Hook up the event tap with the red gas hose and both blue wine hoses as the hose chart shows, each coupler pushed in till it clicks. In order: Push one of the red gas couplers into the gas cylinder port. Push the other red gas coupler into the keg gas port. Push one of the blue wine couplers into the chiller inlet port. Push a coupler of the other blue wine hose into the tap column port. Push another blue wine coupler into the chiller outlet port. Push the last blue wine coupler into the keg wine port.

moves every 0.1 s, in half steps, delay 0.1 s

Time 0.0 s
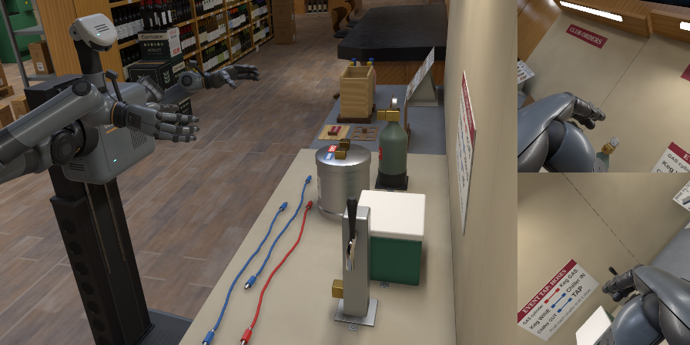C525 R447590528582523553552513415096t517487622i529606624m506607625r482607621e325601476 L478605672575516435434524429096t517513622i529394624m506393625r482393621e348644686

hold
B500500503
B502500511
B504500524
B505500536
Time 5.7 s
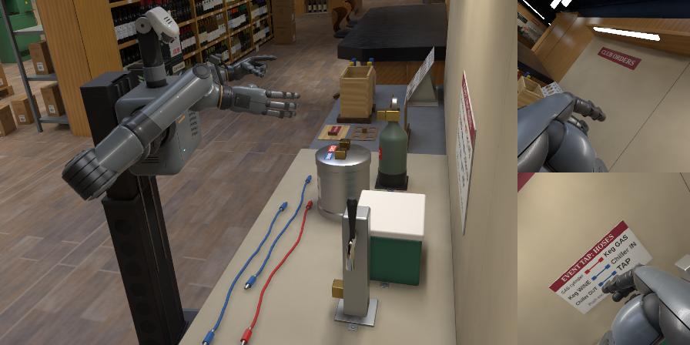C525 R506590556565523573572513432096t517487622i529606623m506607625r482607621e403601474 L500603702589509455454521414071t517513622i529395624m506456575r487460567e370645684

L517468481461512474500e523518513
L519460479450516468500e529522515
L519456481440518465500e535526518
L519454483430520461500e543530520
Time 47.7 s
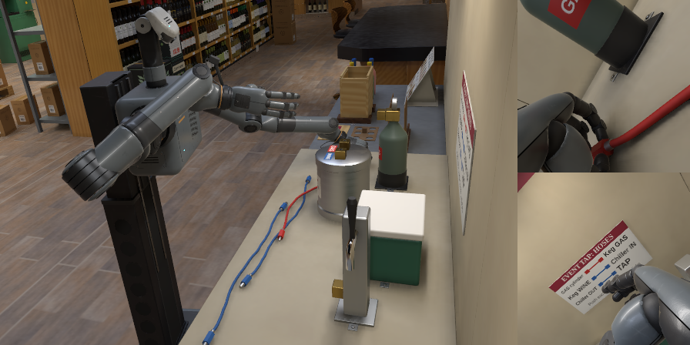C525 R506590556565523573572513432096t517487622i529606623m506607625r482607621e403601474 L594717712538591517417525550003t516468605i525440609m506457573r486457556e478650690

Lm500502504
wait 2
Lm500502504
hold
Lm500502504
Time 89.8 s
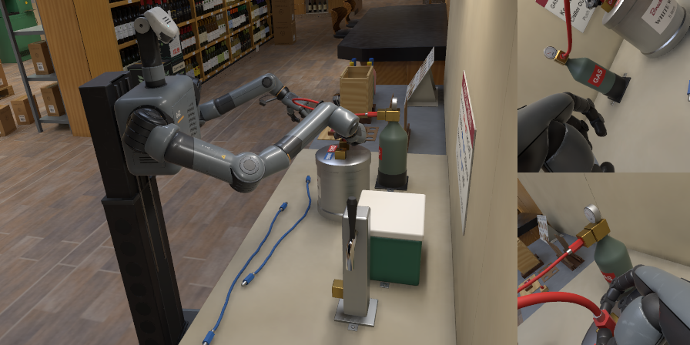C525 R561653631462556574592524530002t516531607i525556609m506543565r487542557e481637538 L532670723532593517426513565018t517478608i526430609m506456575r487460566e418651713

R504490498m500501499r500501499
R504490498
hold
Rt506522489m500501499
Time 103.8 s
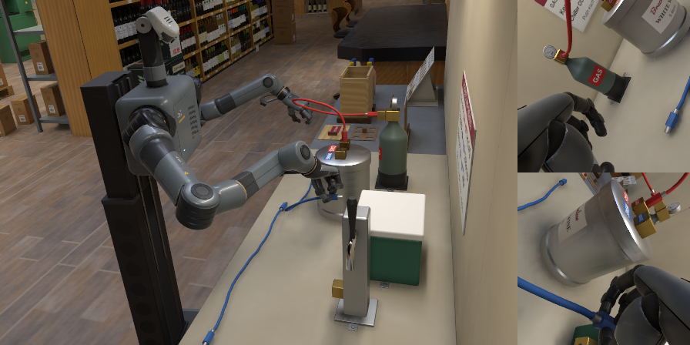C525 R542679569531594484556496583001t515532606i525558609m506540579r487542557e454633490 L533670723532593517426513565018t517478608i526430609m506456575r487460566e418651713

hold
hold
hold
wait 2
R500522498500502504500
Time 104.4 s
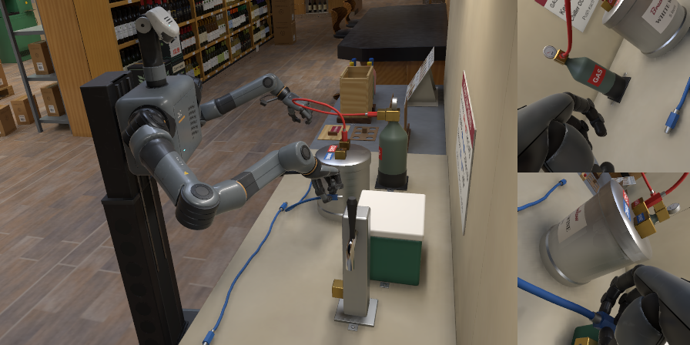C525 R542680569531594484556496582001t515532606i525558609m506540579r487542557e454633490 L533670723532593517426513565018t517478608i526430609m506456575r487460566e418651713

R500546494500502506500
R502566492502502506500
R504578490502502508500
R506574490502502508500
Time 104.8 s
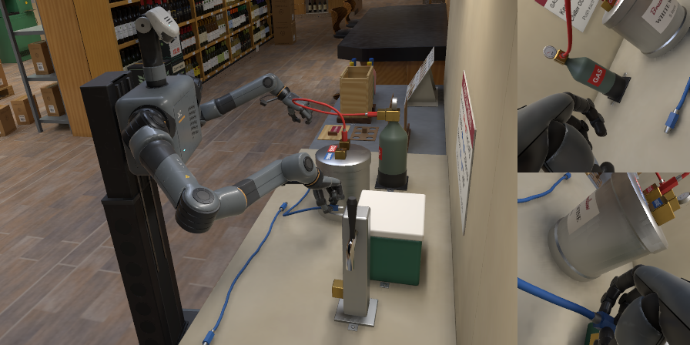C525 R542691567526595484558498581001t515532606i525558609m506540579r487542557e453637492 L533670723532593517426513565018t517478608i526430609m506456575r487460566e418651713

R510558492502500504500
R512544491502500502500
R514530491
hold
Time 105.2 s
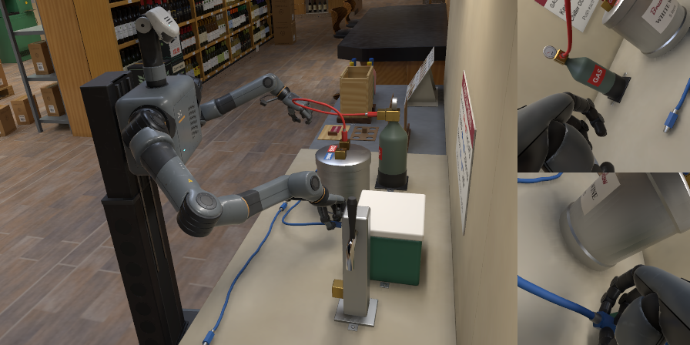C525 R545703565523596485559498581001t515532606i525558609m506540579r487542557e454641494 L533670723532593517426513565018t517478608i526430609m506456575r487460566e418651713

R502502500
hold
hold
R502500500
R506500500
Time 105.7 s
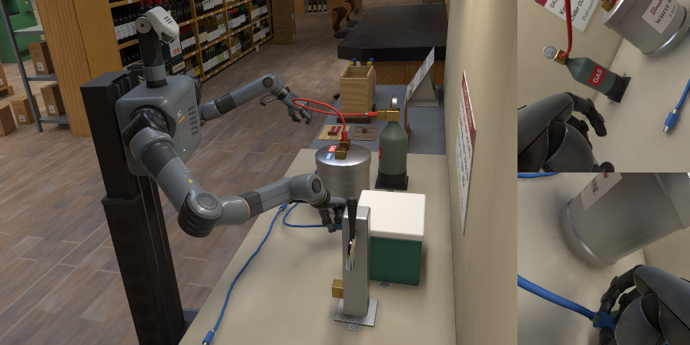C525 R545704565523596485559498581001t515532606i525558609m506540579r487542557e454642495 L533670723532593517426513565018t517478608i526430609m506456575r487460566e418651713

R508498498
R510498498
R510500496
R508500496
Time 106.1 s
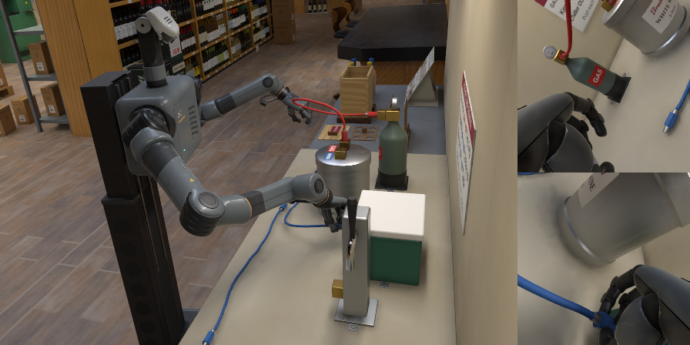C525 R547704565523596485558498581001t515532606i525558609m506540579r487542557e455641496 L533670723532593517426513565018t517478608i526430609m506456575r487460566e418651713

R508498498
R508498498498500498500
hold
hold
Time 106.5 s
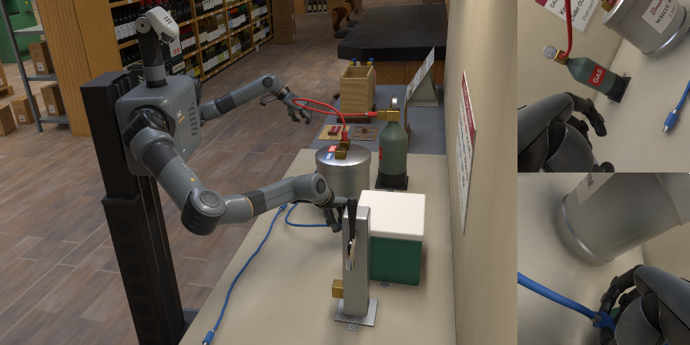C525 R548704565524596485558499581001t515532606i525558609m506540579r487542557e456641496 L533670723532593517426513565018t517478608i526430609m506456575r487460566e418651713

R506500496
R508498496
R510498496
hold
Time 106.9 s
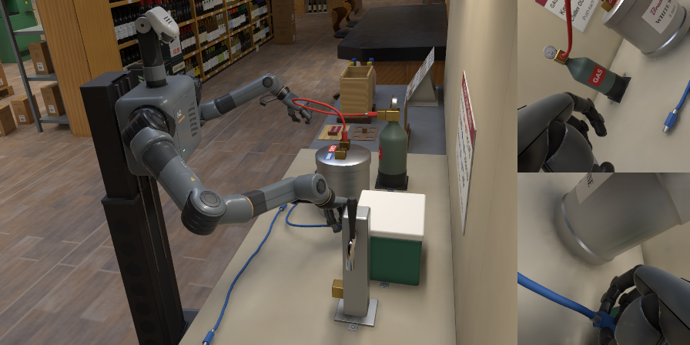C525 R549704564524596485558498581001t515532606i525558609m506540579r487542557e456641497 L533670723532593517426513565018t517478608i526430609m506456575r487460566e418651713

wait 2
Rt503506499i499493496m500503496r500499508
R506498496t504514496i499486492m500502494r500499506
R510498496t505520492i498480487m500501495r500500502
R516500493t504520491i498480486m500500497r500500497
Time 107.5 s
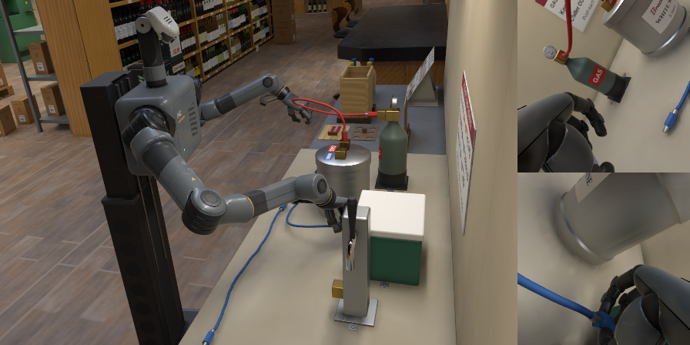C525 R549704564524596485558498581003t516531606i525559609m506543575r487541563e456641497 L533670723532593517426513565018t517478608i526430609m506456575r487460566e418651713

R520500491t504520491i498479486m500500497r500500497
R522498489m500500497r500500497
R523498487
R524498489m500500497r500501498
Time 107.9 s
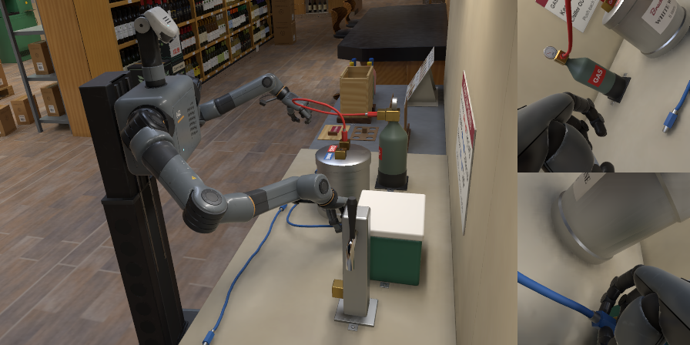C525 R551704564524596485558498581002t516532606i525559610m506542571r487541560e457641497 L532670723532593517426513565018t517478608i526430609m506456575r487460566e418651713

R522496489
R524496489m500500497r500501498
hold
Rm500500497r500501499
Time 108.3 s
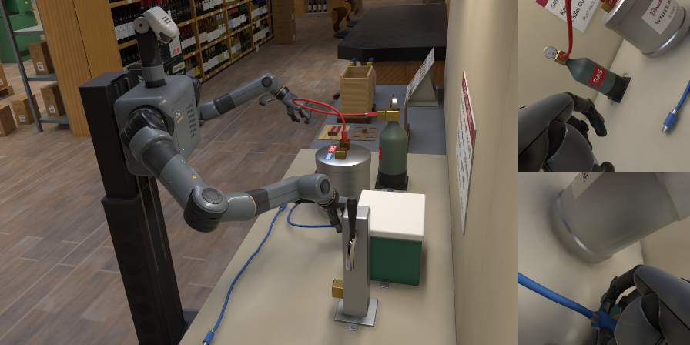C525 R551704564524596485558499581002t516532606i525558610m506542567r487542557e458640498 L532669723532593517426514565018t517478608i526430609m506456575r487460566e418651713

R524498489
hold
R522498489m500501499
R512498493
R500498496
R494500498t504520491m500501499
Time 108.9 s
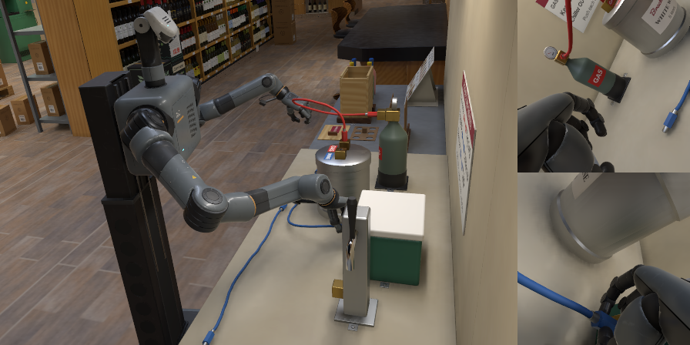C525 R551704564524596485558498581002t516532606i525558610m506543565r486543556e457641497 L532670723532593517426513565018t517478608i526430609m506456575r487460566e418651713

R492500500
R492500500
hold
hold
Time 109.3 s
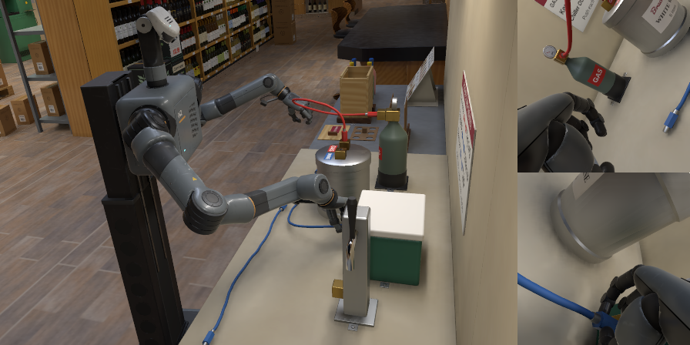C525 R551704564524596484559498581002t514533606i525559610m506544564r486543556e457641497 L533670723532593517425513565018t517478608i526430609m506456575r487460566e419651713

R498498500500500500500
hold
hold
hold
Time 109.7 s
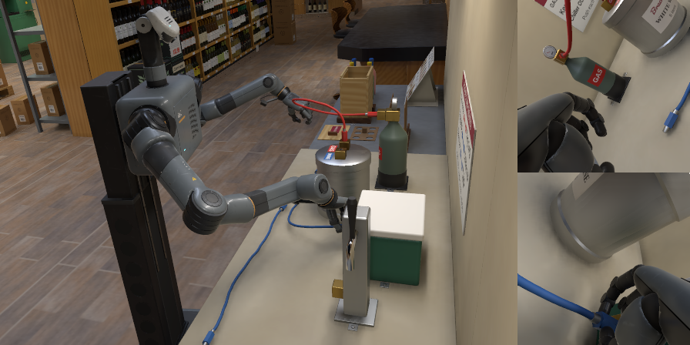C525 R551704564524596484559498581002t514533606i525559611m506544564r486543556e456641497 L533670723532593517426513565018t517478608i526430609m506456575r487460566e419651713

R500500500
hold
R498498500
hold
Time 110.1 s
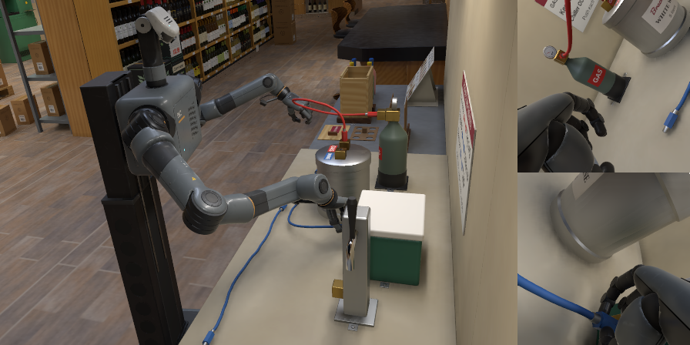C525 R551704564524596484559498581002t514533606i525559611m506544564r486543556e457641497 L533670723532593517426513565018t517478608i526430609m506456575r487460566e418651713

Rt507518491m500501500
Rt503509497i499489494
Rt499500500i500499500m500499500
Rt500499500i500501500m500499500
Rt500498500i500502500
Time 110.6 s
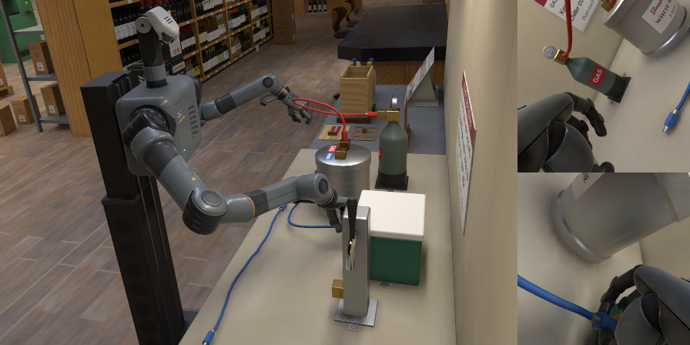C525 R550704564524596484559498581005t514531607i525561611m506544564r486543556e457641497 L533670723532593517426513565018t517478608i526430609m506456575r487460566e418651713

Rt500498500i500502499
Rt500497501i500503499
Rt502491501i501510498m500500505r500498504
Rt502491501m500499507r500497506
Rt503495501i501506499m500499507r500498508
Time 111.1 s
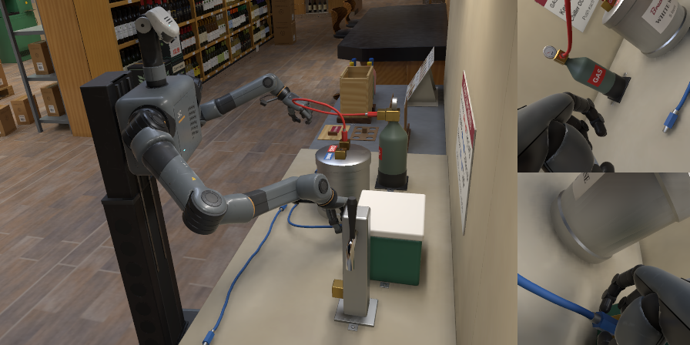C525 R550704564524596484559498581016t515523608i526569610m506543568r487541560e456641497 L533670723532593517426513565018t517478608i526430609m506456575r487460566e418651713

Rt502499500m500500506
R492488500m500501504r500500504
R478466501m500501503
R455458488502504498500r500500502
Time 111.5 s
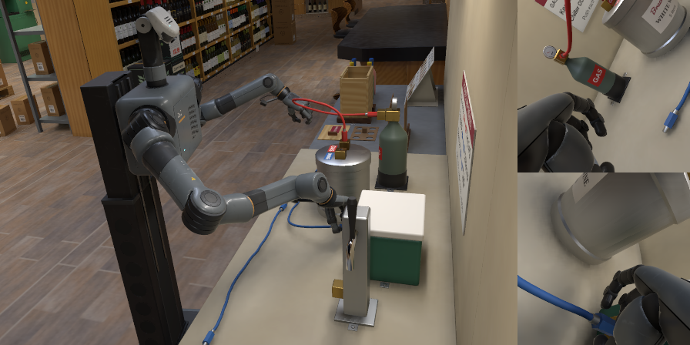C525 R548700564524596484559498581018t517522608i526571609m506544574r487540566e455640495 L533670723532593517426513565018t517478608i526430609m506456575r487460566e418651713

R430466465504512494500m500500501
R415482446506518490500
R415494436509524488500
R419504432509528486500
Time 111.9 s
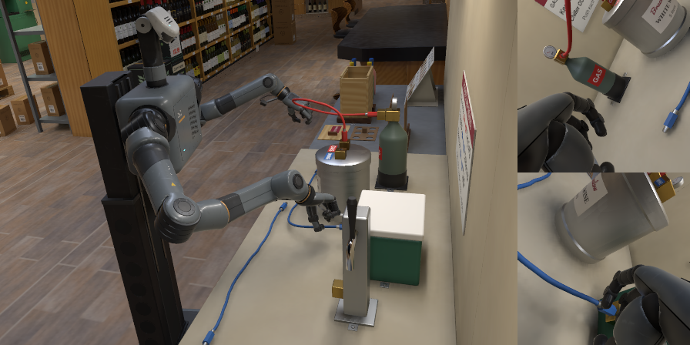C525 R534695555528595485566492574018t517522608i526571609m506544574r487540567e442639486 L533670723532593517426513565018t517478608i526430609m506456575r487460566e418651713

R421510432509530486500
R423510431509532488500
R425510431510534490500
R427510431510534492500
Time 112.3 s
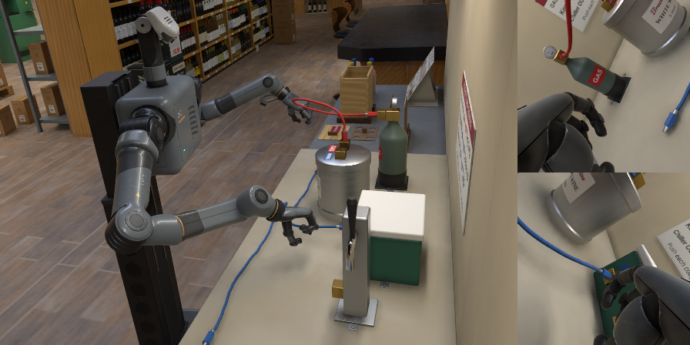C525 R515697538535593485582478553018t517522608i526571609m506544575r487540567e407641482 L533670723532593517426513565018t517478608i526430609m506456575r487460566e419651713

R431510431508536494500
R433508431508536496500
R433508431506536498500
R435508431504538500500
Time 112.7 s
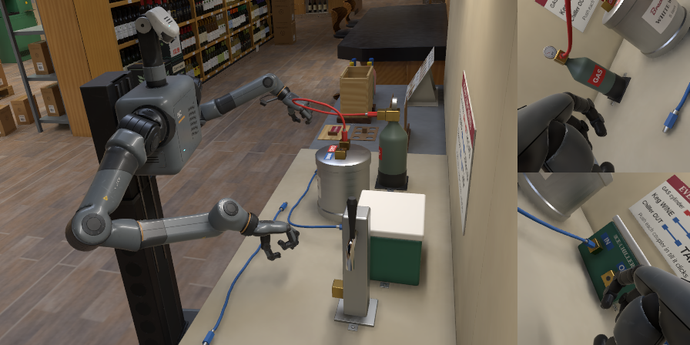C525 R502698525534593483591473531018t517522608i526571609m506544575r487540567e388641486 L533670723532593517426513565018t517478608i526430609m506456575r487460566e419651713

R435508431504538500500
R435508431504538502500
R435508429502538504500
R435506429500538506500e444482539
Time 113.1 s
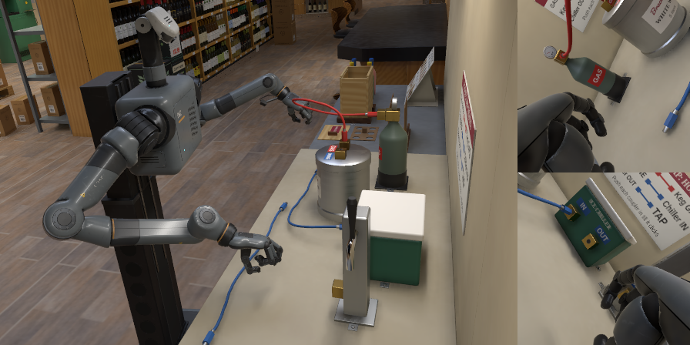C525 R486699507526594477596473501018t517522608i526571609m506544575r487540567e366640499 L533670723532593517426513565018t517478608i526430609m506456575r487460566e418651713

R435506427500538508500e454480534
R434504425498536508500e458480534
R430504423496536510500
R430504423494534510500
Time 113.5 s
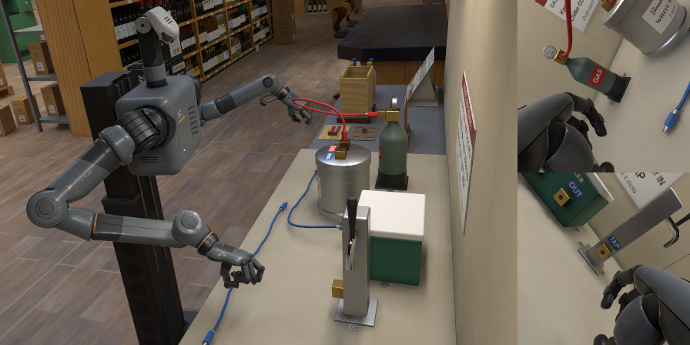C525 R471700491514595471594479475018t517522608i526571609m506544575r487540567e356635506 L533670723532593517426513565018t517478608i526430609m506456575r487460566e418651713

R430504421492534510500
R437506429492528510500
R445506436494522510500e483484513
R456504450494514506500e488482507
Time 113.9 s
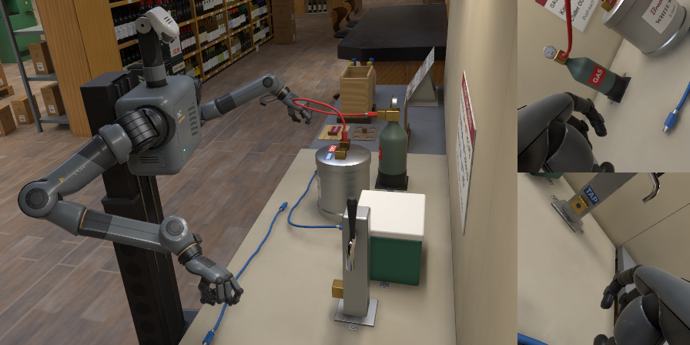C525 R457701475500594465588484456018t517522608i526571609m506544575r487540567e351631511 L533670723532593517426513565018t517478608i526430609m506456575r487460566e418651713

R468506465
R481504479
R492500490
hold
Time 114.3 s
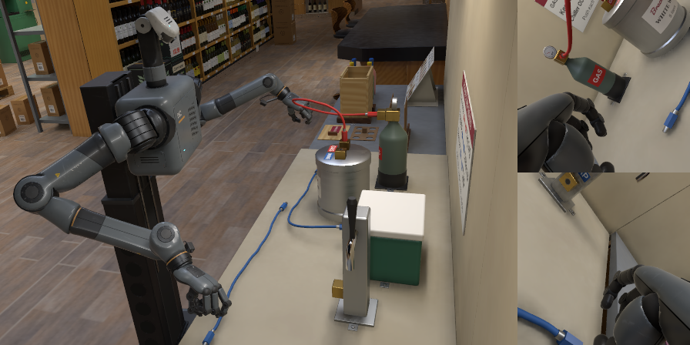C525 R452701470499593464587484454018t517522608i526571609m506544575r487540567e349629512 L533670723532593517426513565018t517478608i526430609m506456575r487460566e418651713

hold
R500506500
R496536494502502500500
R494566490
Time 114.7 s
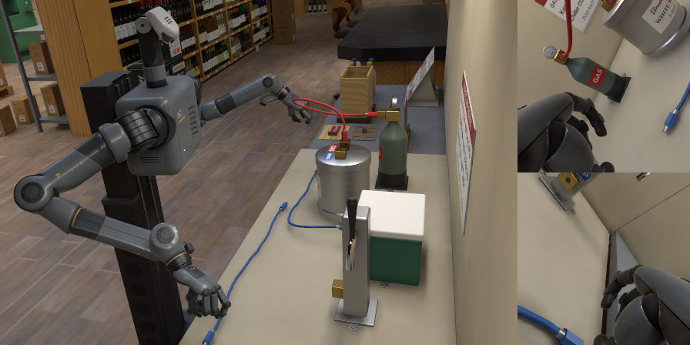C525 R452705469498593464587484454018t517522608i526571609m506544575r487540567e349631513 L533670723532593517426513565018t517478608i526430609m506456575r487460566e418651713

R496568492
R500560498
R500542502
R500524502e506514506
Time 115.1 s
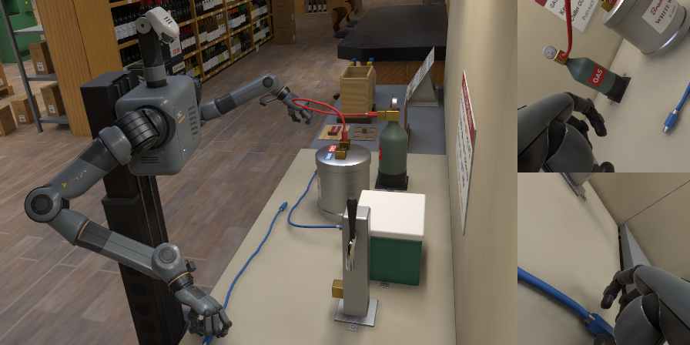C525 R451717469498594465587484453018t517522608i526571609m506544575r487540567e352640517 L533670723532593517426513565018t517478608i526430609m506456575r487460566e418651713

R500512500e502502498
hold
R500506498t502499501
hold
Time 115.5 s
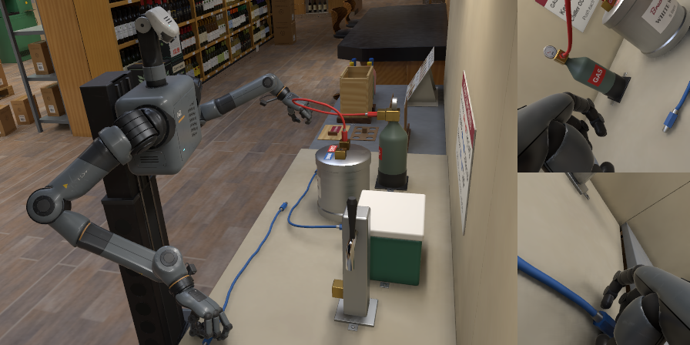C525 R451718469498594465587484454017t516523606i526571609m506544575r487540567e352640516 L533670723532593517426513565018t517478608i526430609m506456575r487460566e418651713

Rt502501502i500497500
R500504498t502504502i500495500
R500502498t502504501i500495500
Ri499495500
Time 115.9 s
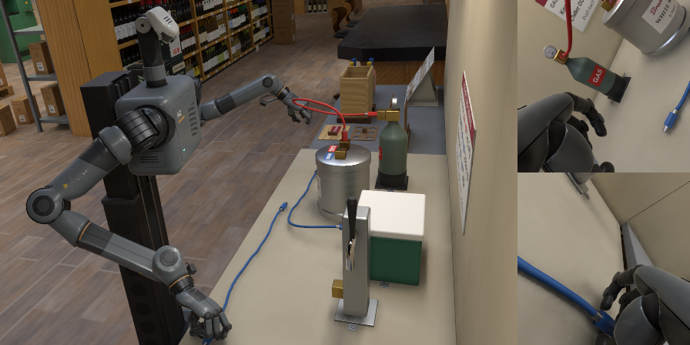C525 R451718469498594465587485454013t516525607i526566609m506544575r487540567e352640516 L533670723532593517426513565018t517478608i526430609m506456575r487460566e418651713

Rt501502500i499495499
Rt501502501i500495500
R500500498t501502501i500495500
Rt501503501i500495500
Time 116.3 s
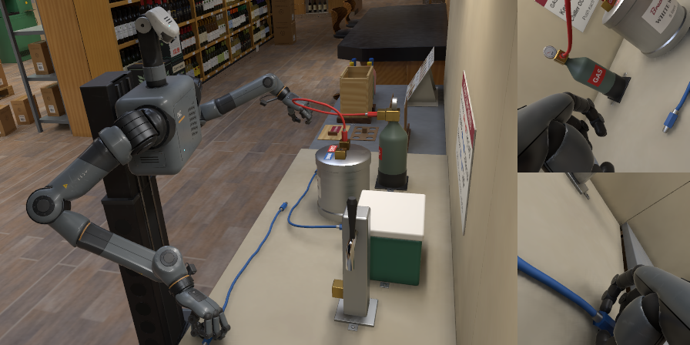C525 R451718469498594465587484453008t517528607i525561609m506544575r487540567e352640516 L533670723532593517426513565018t517478608i526430609m506456575r487460566e418651713

Rt501499500i500499499
Rt501507497i499493495m500500499r500500498
Rt502515493i499487491m500500497r500500497
R500502500t503520491i499482489
Rm500500497r500500497
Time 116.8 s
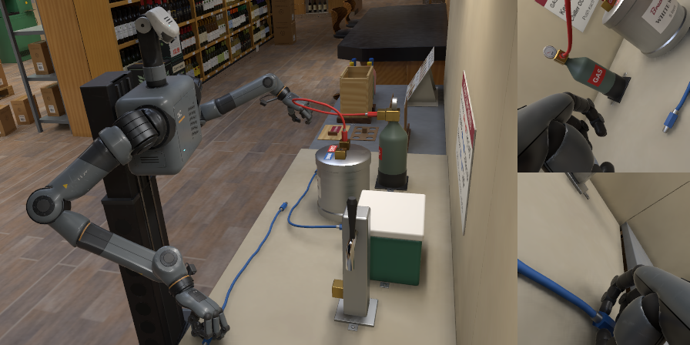C525 R451718469498594465587484453005t517530607i525559608m506544574r487540565e352640516 L533670723532593517426513565018t517478608i526430609m506456575r487460566e418651713

R500502500t504519492i498482489m500500497r500500497
Rt505516494i499483490m500500497
Rt504513496i499485492m500500497r500500497
R500504498t505515494i499484490m500500497
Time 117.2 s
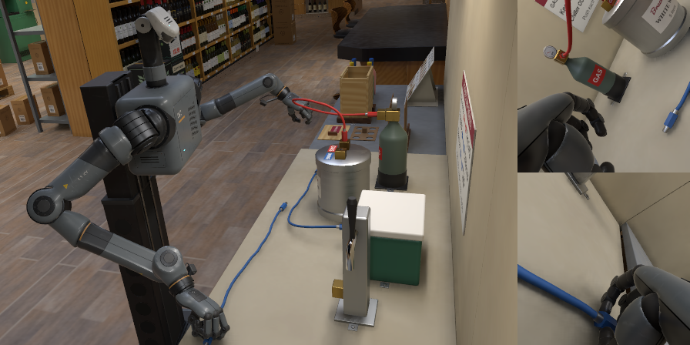C525 R451718469498594465587484454003t515532606i525559609m506544569r487540562e352640516 L533670723532593517426513565018t517478608i526430609m506456575r487460566e418651713

Rt505517493i498482489m500500497r500500497
Rt506518492i499481488m500500497r500501497
Rm500500497
Rm500501498
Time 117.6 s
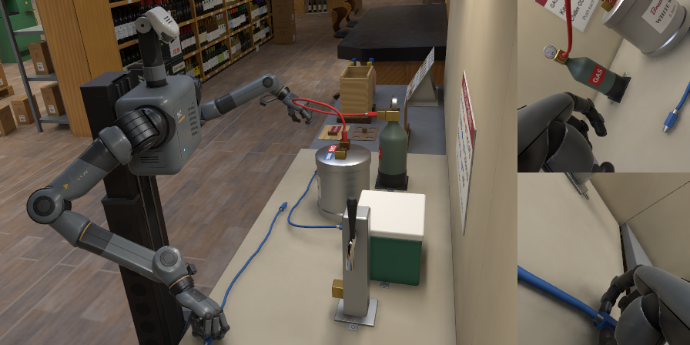C525 R451718469498594465587484454003t515532606i525559609m506544565r487541557e352640516 L533670723532593517426513565018t517478608i526430609m506456575r487460566e418651713

Rm500501498r500501499
hold
Ri499481487m500497503r500501499
Rm500500507
Rm500500507
Rm500501507
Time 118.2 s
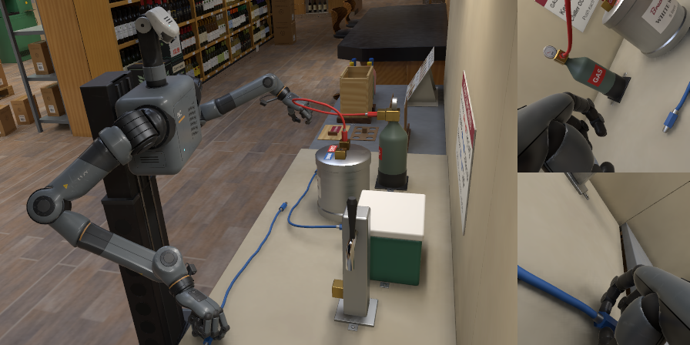C525 R451718469498594465587484454002t515532606i525559609m506543566r486542556e352640516 L533670723532593517426513565018t517478608i526430609m506456575r487460566e418651713

Rm500499505
Rm500498504
Rm500498504
Rm500498504
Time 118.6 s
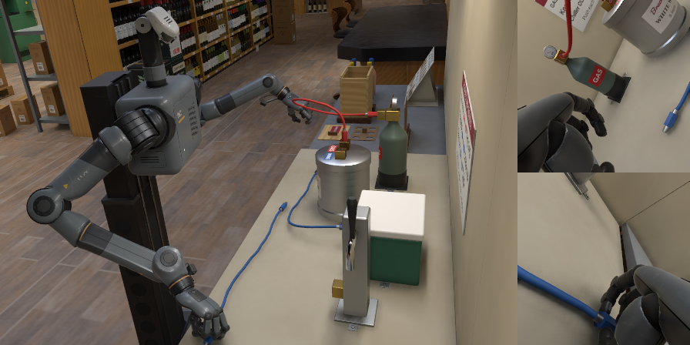C525 R451718469498594465587484454002t515532606i525559609m506542574r486542556e352640516 L533670723532593517426513565018t517478608i526430609m506456575r487460566e418651713

hold
hold
R518490503500498502500
R539476510498494504500
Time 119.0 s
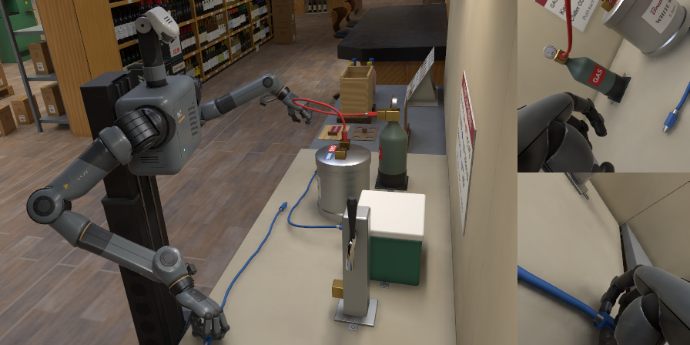C525 R451718469498594465587484453001t515532606i525559609m506541578r486542556e352640516 L533670723532593517426513565018t517478608i526430609m506456575r487460566e418651713

R565466517496484508500
R579466524497474514500
R581466526497470516500
R573470525497468516500e564468417
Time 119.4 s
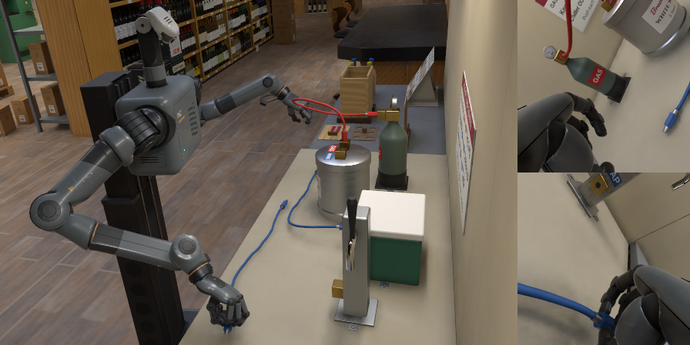C525 R469710474496592462595491470001t515532606i525559609m506541578r486542556e363637499 L533670723532593517426513565018t517478608i526430609m506456575r487460566e418651713

R565474523497468514500e563464427
R561474523499466514500
R555476524499466512500
R553476524498466510500
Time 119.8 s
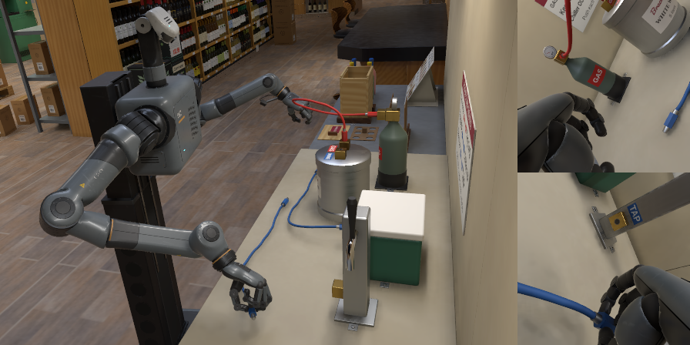C525 R482705479497591458600501495001t515532606i525559609m506541578r486542556e377629485 L533670723532593517426513565018t517478608i526430609m506456575r487460566e418651713

R549478522498466510500
R549476522500466510500
R547476524500466510500
R545478524500466508500
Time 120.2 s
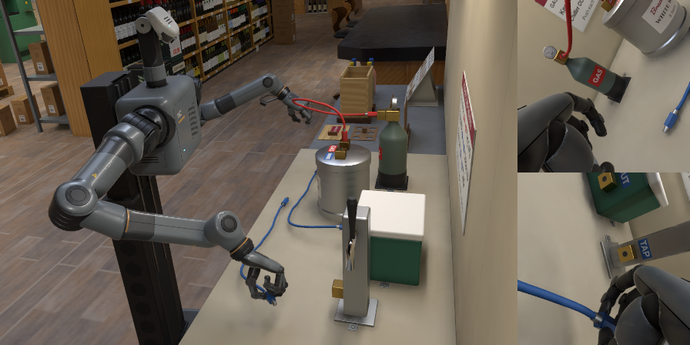C525 R493700484501590457597509521001t515532606i525559609m506541578r486542556e390619477 L533670723532593517426513565018t517478608i526430609m506456575r487460566e418651713

R545476522500464506500
R543476522500464506500
R541474522498466506500
R541474524498466506500
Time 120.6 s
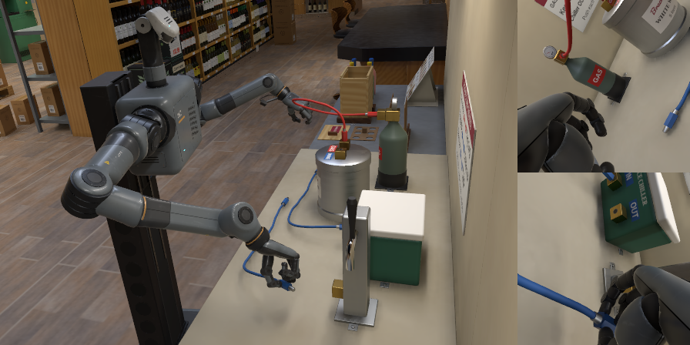C525 R503695489508590457588514546001t515532606i525559609m506541578r486542556e401610474 L533670723532593517426513565018t517478608i526430609m506456575r487460566e418651713

R541472526500464504500
R539470528500464504500
R541466530498464504500
R542466532498466504500
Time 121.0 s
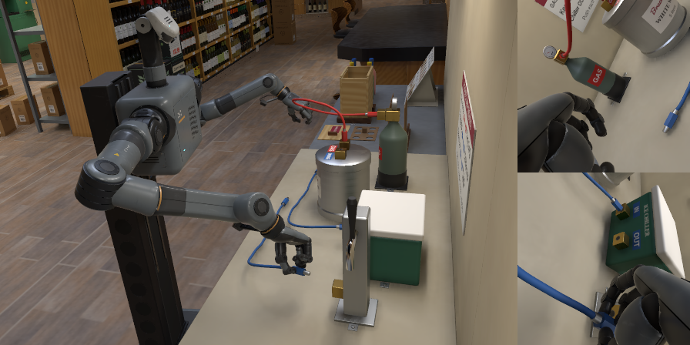C525 R513688495517590459571518568001t515532606i525559609m506541578r486542556e410607473 L533670723532593517426513565018t517478608i526430609m506456575r487460566e418651713

R536468532498470502500
R529470531498474502500
R521476527500480502500
R515482521500486500500
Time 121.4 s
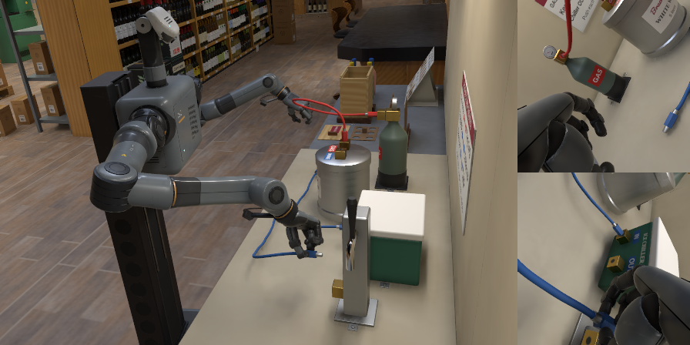C525 R519682502523590462557520580001t515532606i525559609m506541578r486542556e415608473 L533670723532593517426513565018t517478608i526430609m506456575r487460566e418651713

hold
R500498504
hold
hold
R500520492500500502500
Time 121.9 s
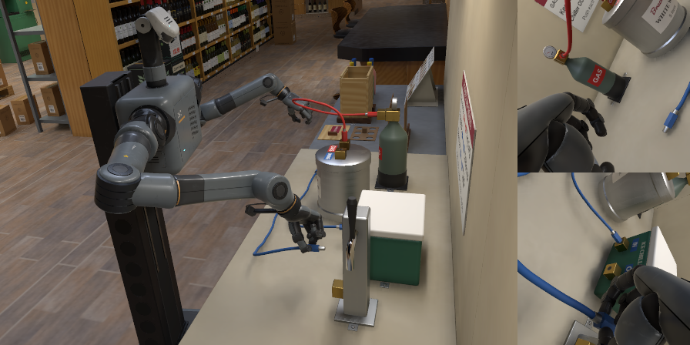C525 R521681504524590463554519582001t515532606i525559609m506541578r486542556e417609473 L533670723532593517426513565018t517478608i526430609m506456575r487460566e418651713

R497544482502500506500
R497564476502502506500
R499572472502502506500
R501570474502502506500
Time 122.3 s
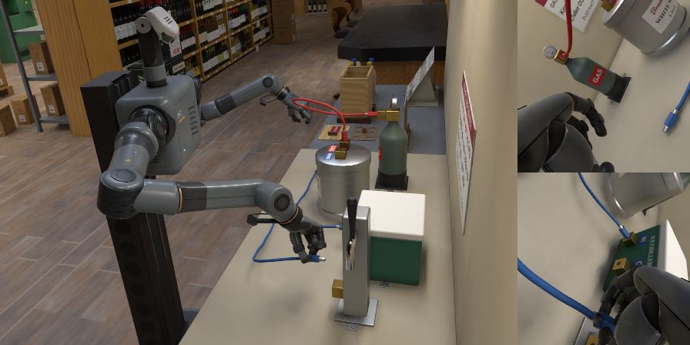C525 R520691500521591464554521582001t515532606i525559609m506541578r486542556e418616473 L533670723532593517426513565018t517478608i526430609m506456575r487460566e418651713

R505558478
R509540482500500502500
R509526488
R508512492
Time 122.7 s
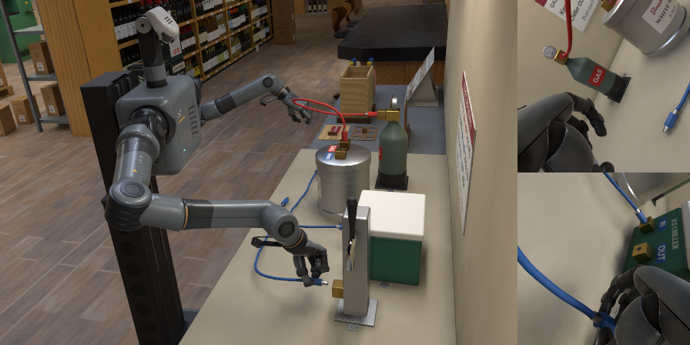C525 R521702496518592464554521582001t515532606i525559609m506541578r486542556e420622474 L533670723532593517426513565018t517478608i526430609m506456575r487460566e419651713

hold
hold
hold
R502500502500500498500
